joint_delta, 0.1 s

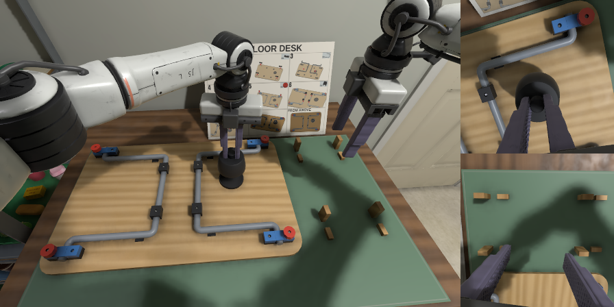R joints 93 58 -86 95 -88 96 -41, 480 -330 183, 0 0 -100, -98 20 1, 80. L joints 90 -10 -96 47 -86 85 -135, 533 -70 116, 0 0 -100, -21 -98 0, 20. Torso joints 375. Base. Camera 148 -11 543, 66 -10 -74, -14 -99 0

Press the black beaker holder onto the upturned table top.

L495513496531496492519490 B500500500
